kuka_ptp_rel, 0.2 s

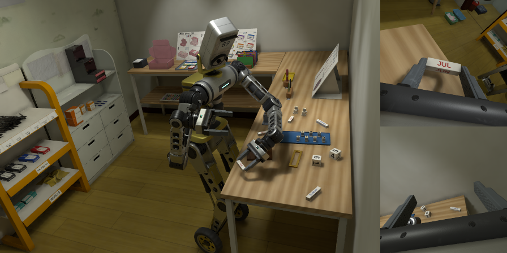R joints 5 37 60 132 -90 82 -3, 363 -385 397, 92 39 -10, 36 -91 -18, 110. L joints 53 -4 -75 66 -76 68 -61, 310 -207 66, -54 -64 -55, -83 50 22, 63. Torso joints 423. Base. Camera 995 -1326 1009, -58 66 -47, 79 60 -14

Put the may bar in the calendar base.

R: PTP_REL {A1 0.03, A2 0.06, A3 -0.08, A4 0.17, A5 -0.07, A6 -0.04, A7 0.18}
L: PTP_REL {A1 2.53, A2 3.87, A3 -2.61, A4 6.72, A5 -0.30, A6 0.16, A7 23.68}
L: GRIP(52.9)
